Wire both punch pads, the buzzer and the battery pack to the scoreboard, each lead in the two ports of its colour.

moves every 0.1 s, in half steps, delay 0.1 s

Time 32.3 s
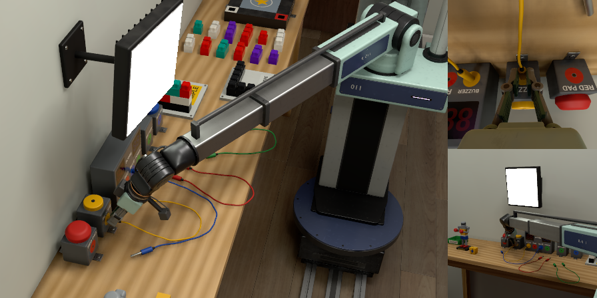C540 R445825563451586512476500403013e491775573

hold
R494502501
R503500498
R506500499
hold
R503500501501500502500
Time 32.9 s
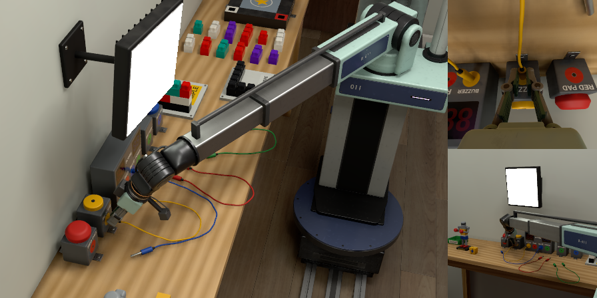C540 R445825563450586512476500403013e492775573

hold
hold
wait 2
R503500501500500500513
hold
hold
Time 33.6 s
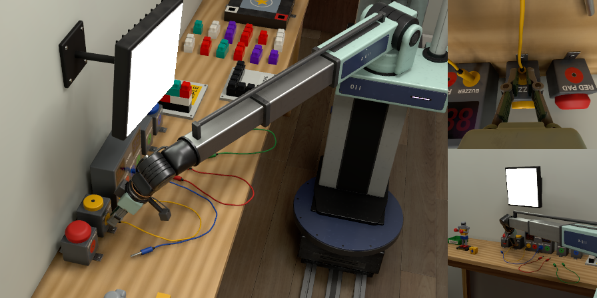C540 R445825563449585512476500403021e492775573

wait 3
R510488497
R524474497
R549454508500502500500
R570446528500504500500
R582456563499508498500
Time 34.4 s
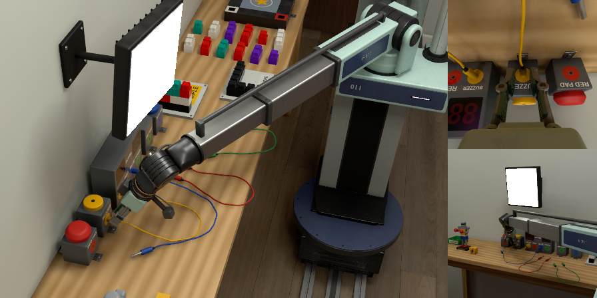C540 R448822563449585512476500403026e495772573

R586474598501512497500
R583492621501514497500
R581502633501514497500
R581504633499514498500
R581506633499514498500
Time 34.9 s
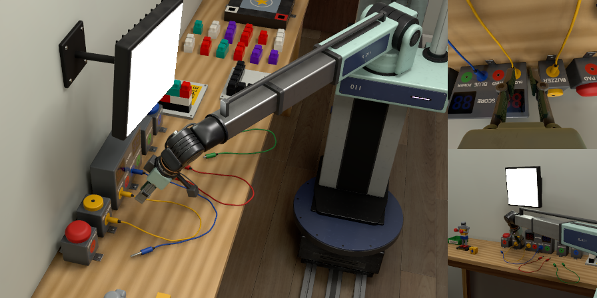C540 R465817580451586516469500405026e511767588

R580510632499516498500
R577516626501516497500
R567528609
R555538589
R537538562
